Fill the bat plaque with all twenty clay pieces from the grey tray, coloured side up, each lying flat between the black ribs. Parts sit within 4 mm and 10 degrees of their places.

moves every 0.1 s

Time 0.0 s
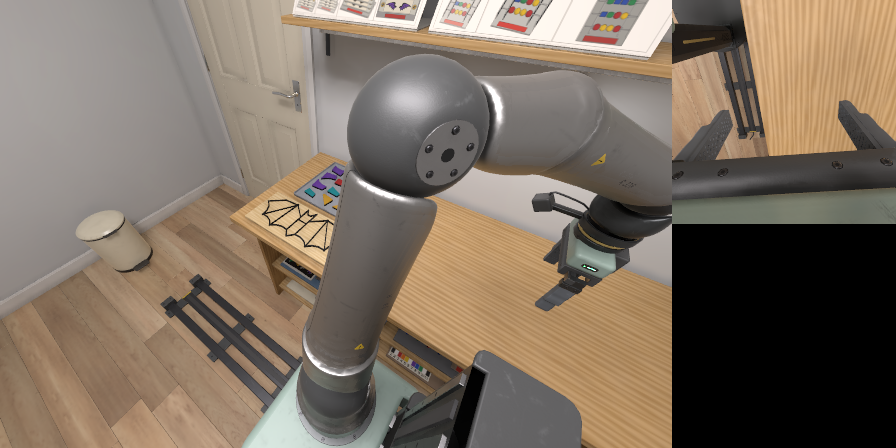C547 R598606313500600500559500581110e513522297 E446547

hold
B501500498
B503500493
B505500486
B508500480
B511500473
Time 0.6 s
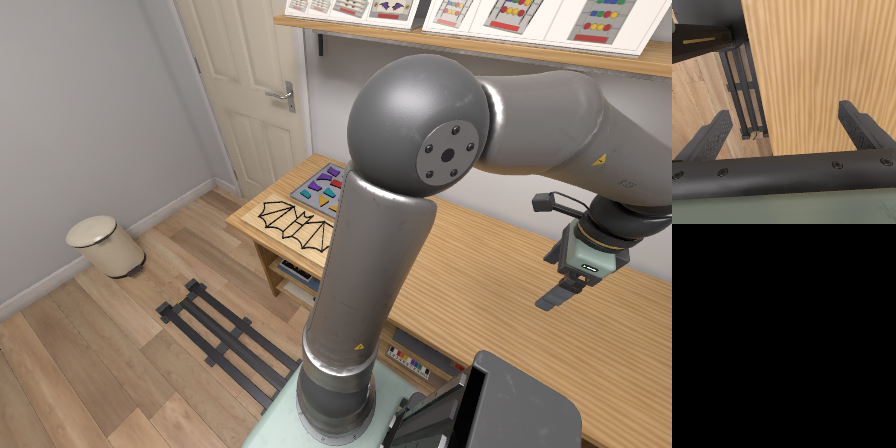C547 R598606313500600500559500581110e513522297 E446547

B514501466
B516502460
B519502454
B522502448
B525504444
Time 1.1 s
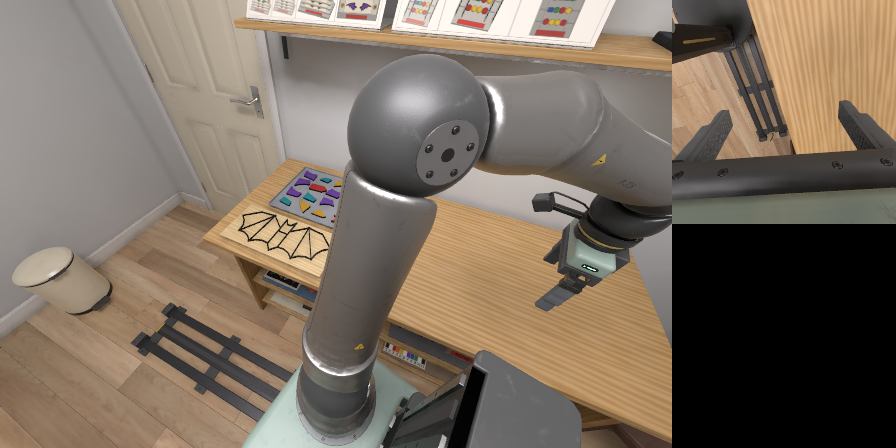C547 R598606313500600500559500581110e513522297 E446547

B528506439
B531508434
B532511430
B534513427
B536515424
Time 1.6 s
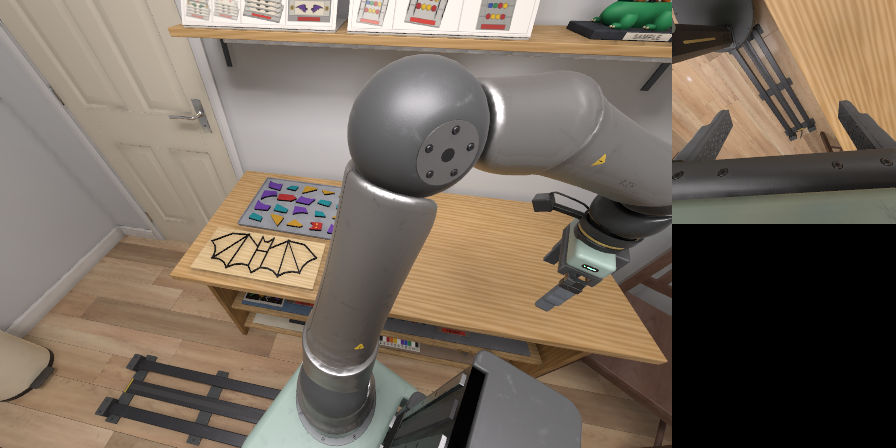C547 R598606313500600500559500581110e513522297 E446547

B536518422
B536521419
B536524418
B535527418
B533529417
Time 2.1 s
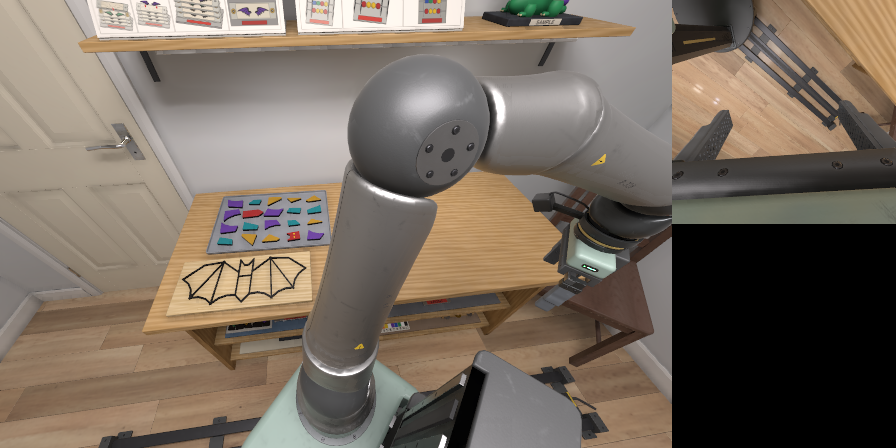C547 R598606313500600500559500581110e513522297 E446547

B531531417
B529532419
B526533420
B522534422
B519533425
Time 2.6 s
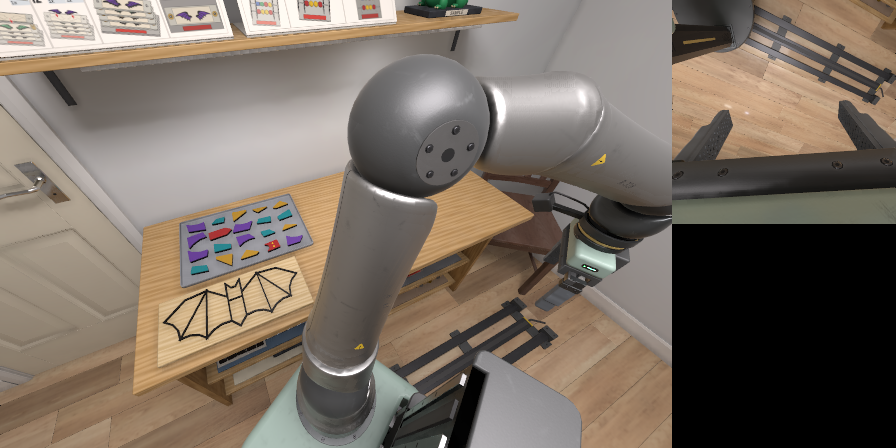C547 R598606313500600500559500581110e512522296 E446547

B517531428
B514530431
B510529435
B508526440
B507523446
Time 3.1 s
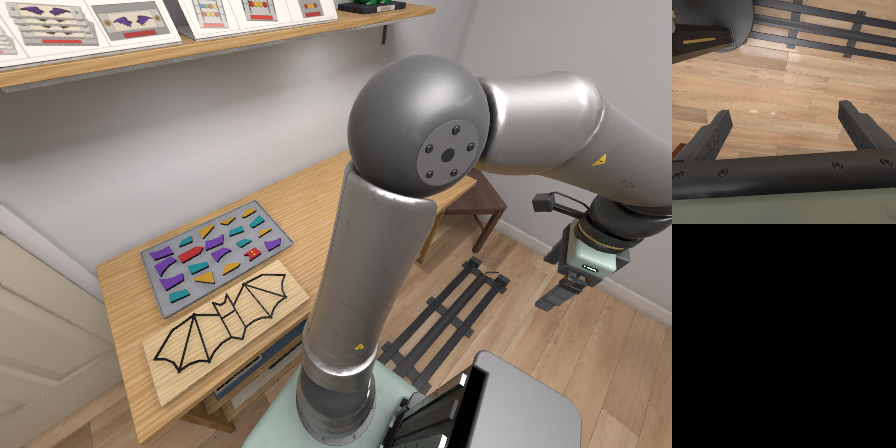C547 R598606313500600500559500581110e513522297 E446547

B505521451
B503519456
B502516462
B501513469
B501510475
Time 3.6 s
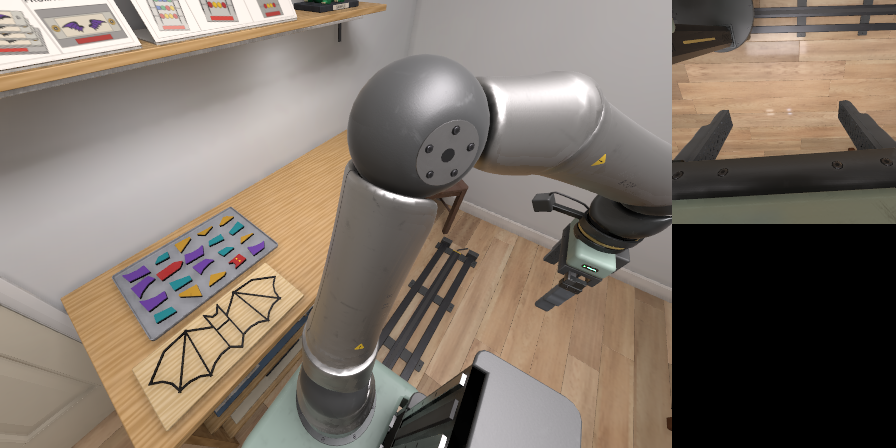C547 R598606313500600500559500581110e513522297 E446547

B501507482
B500504488
hold
hold
hold
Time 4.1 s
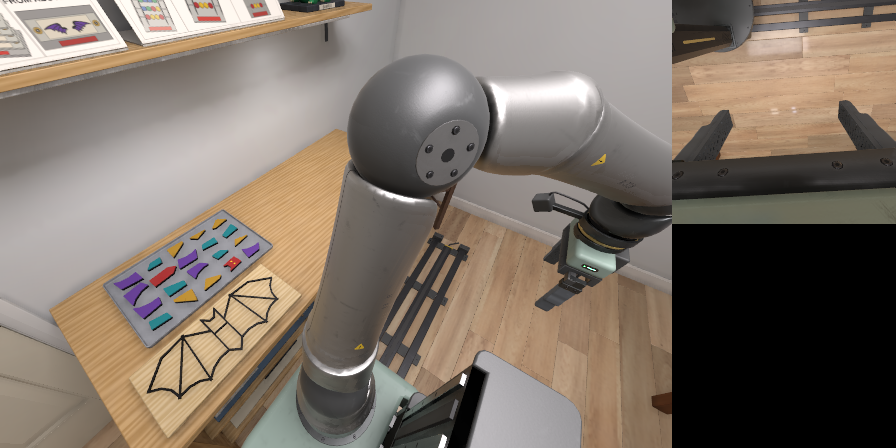C547 R598606313500600500559500581110e513522297 E446547

hold
E501500
E516501
E545504
E579507
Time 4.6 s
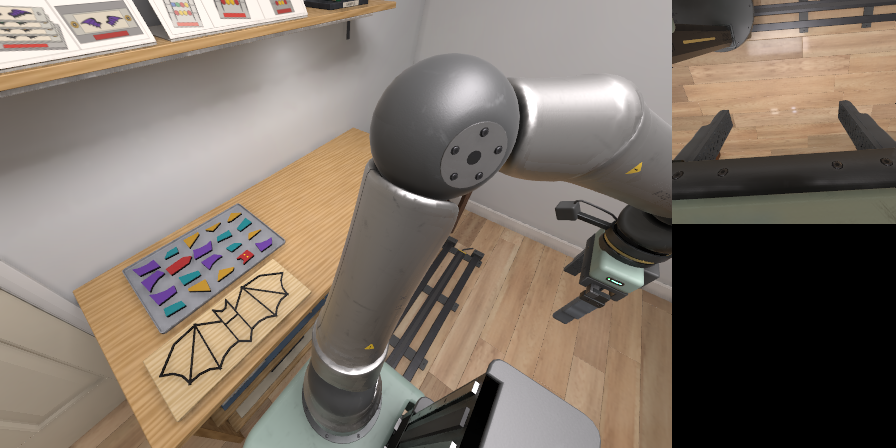C547 R607606302500600500567500574110e520522295 E452547

E606510
E617511
E610510
E585507
hold
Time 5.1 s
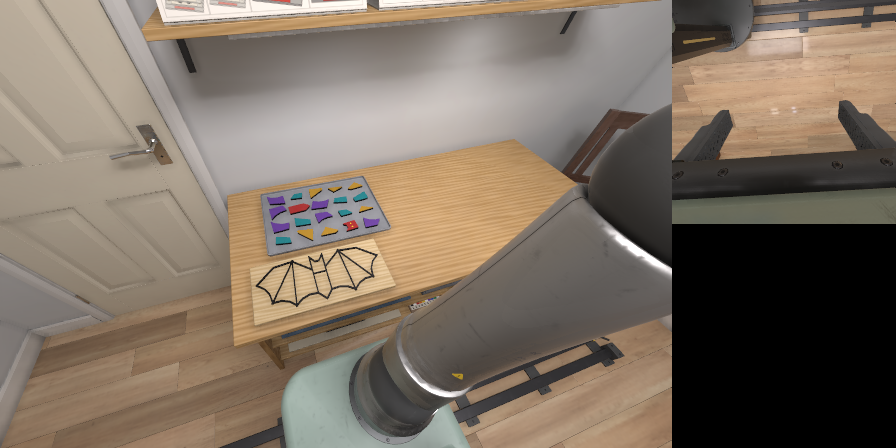C550 R627605238500600500595500530110e549521276 E482550

hold
hold
hold
hold
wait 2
R503500514
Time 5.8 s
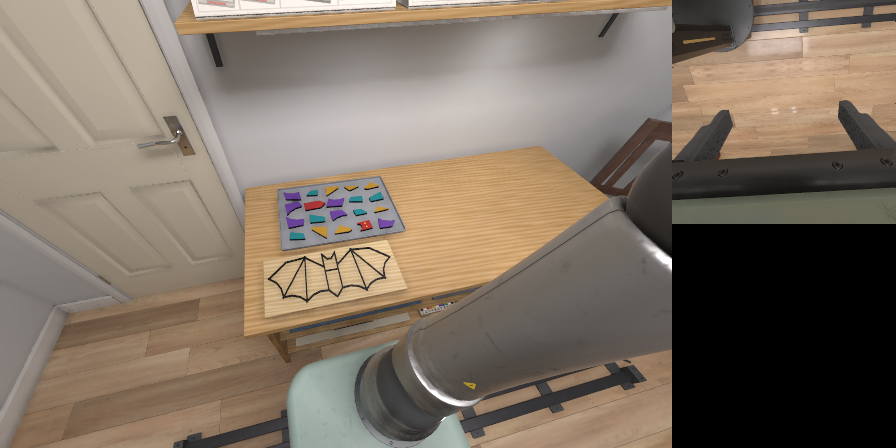C550 R627605228500600500597500523110e552521272 E486550

R506500531501500500500
R507499551
R506499565502500501500
R502499572
R497500572502500500500
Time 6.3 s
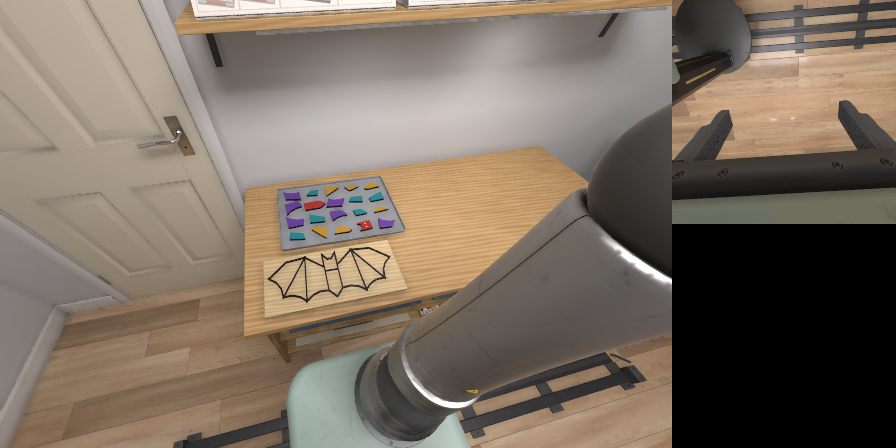C550 R630605261499600502597500523110e546520273 E486550

R490499571502500500500
R486499569502500501500
R481500567503500501500
R476500565
R471499562502500500500
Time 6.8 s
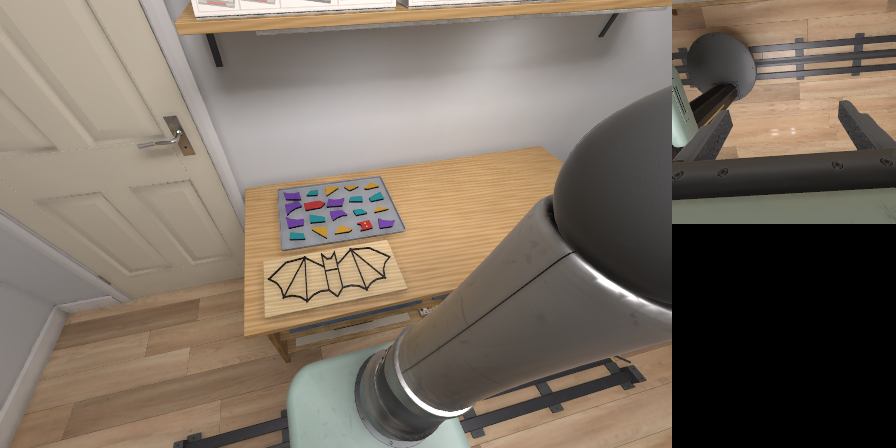C550 R620604299499600505597500522110e539519271 E486550

R467499559503500501500
R462499555503500501500
R459499552
R456499548502500500500
R453500544503500501500
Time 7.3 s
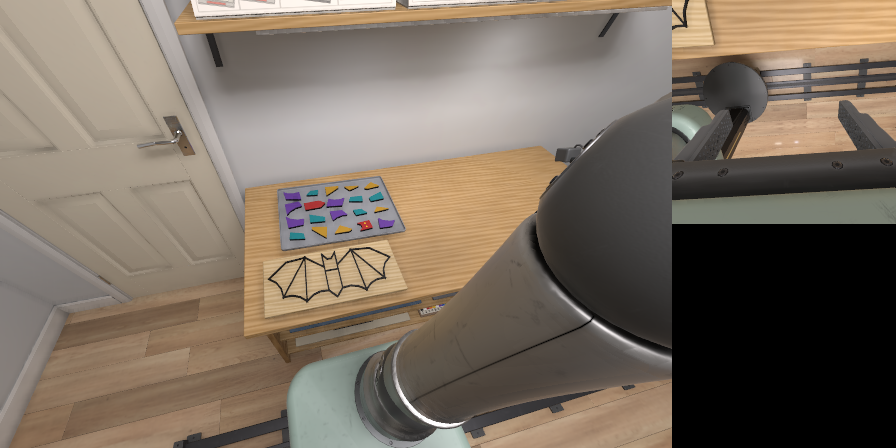C550 R598604328498600509598499522110e533518267 E486550

R449499539
R447499535502499501500
R445499531503499501500
R444500526503500501500
R443499521
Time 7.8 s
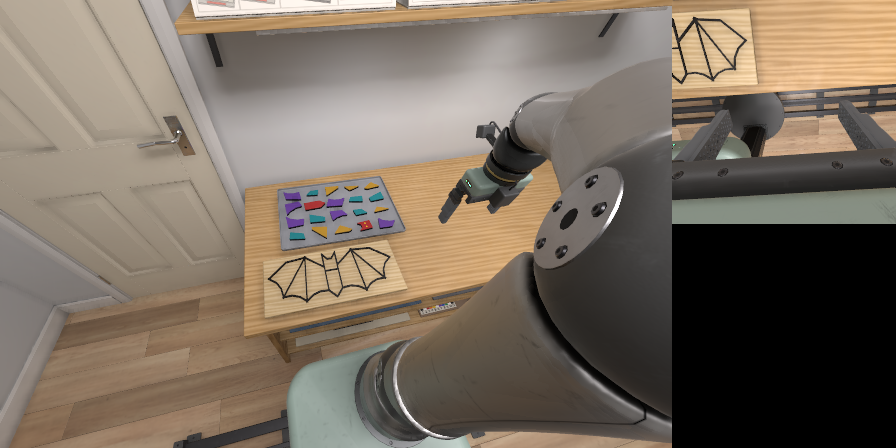C550 R568604345498599513597499522110e530518261 E486550

R442499516502500501500
R442499512
R441500508502500501500
R441499503502500501500
R442499498502500501500
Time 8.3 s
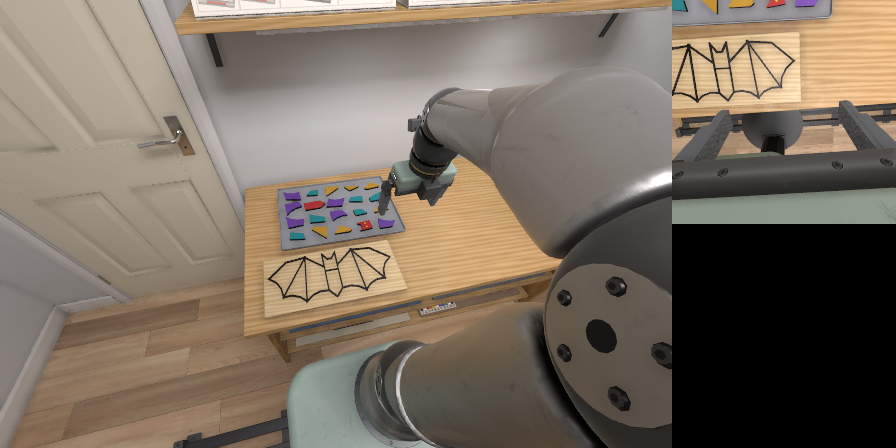C550 R535603350497599516597499522110e528519255 E486550

R444499494502500501500
R447500490502500502500
R459499489
R473500492501499501500
R486500496
